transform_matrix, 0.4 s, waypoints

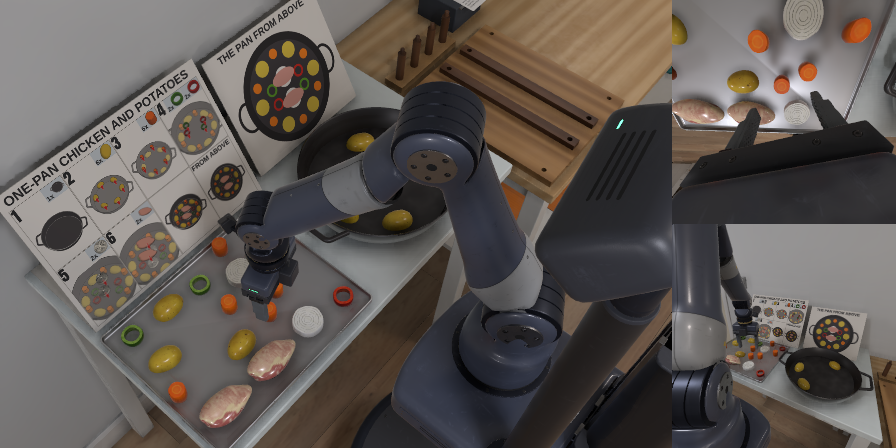R 408 184 954, 1 0 -100, 34 -94 0, 74. Base. Camera -67 578 2072, 36 -43 -83, -75 -66 1
matrix: 0.941 0.339 0.006 0.408 0.339 -0.941 -0.001 0.184 0.005 0.003 -1.000 0.954; gripper: 0.074
base: 0.000 0.000 0.000

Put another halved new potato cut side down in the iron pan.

matrix: 0.980 0.200 0.000 0.416 0.200 -0.980 0.007 0.258 0.001 -0.007 -1.000 0.934
